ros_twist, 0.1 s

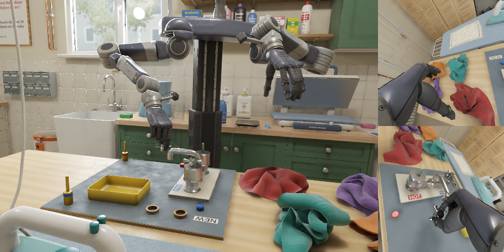R 342 -321 111, 0 0 -100, 97 23 0, 8, tips 16 30 124, 16 61 126, 7 45 63, -11 42 56, -22 41 51. L 546 -17 309, 0 0 -100, -100 0 0, 96, tips 15 12 123, 21 -106 124, 4 -106 125, -13 -107 122, -28 -104 102. Base. Camera 1223 -492 352, -94 28 -18, 28 96 3

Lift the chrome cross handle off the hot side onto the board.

right_twist: {linear: {x: -0.079, y: -0.190, z: -0.095}, angular: {x: 0.00, y: 0.01, z: -0.06}}
right_gripper: {position: 0.000}
right_thumb: {thumb_x: 0.000, thumb_y: 0.000, thumb_z: 0.000}
right_index: {index_x: 0.000, index_y: 0.000, index_z: 0.000}
right_middle: {middle_x: 0.000, middle_y: 0.000, middle_z: 0.000}
right_ring: {ring_x: 0.000, ring_y: 0.000, ring_z: 0.000}
right_little: {little_x: 0.000, little_y: 0.000, little_z: 0.000}
left_twist: {linear: {x: 0.000, y: 0.000, z: 0.000}, angular: {x: 0.00, y: 0.00, z: 0.00}}
left_gripper: {position: 0.096}
left_thumb: {thumb_x: 0.000, thumb_y: 0.000, thumb_z: 0.000}
left_index: {index_x: 0.000, index_y: 0.000, index_z: 0.000}
left_middle: {middle_x: 0.000, middle_y: 0.000, middle_z: 0.000}
left_ring: {ring_x: 0.000, ring_y: 0.000, ring_z: 0.000}
left_little: {little_x: 0.000, little_y: 0.000, little_z: 0.000}
cmd_vel: {linear: {x: 0.000, y: 0.000}, angular: {z: 0.00}}
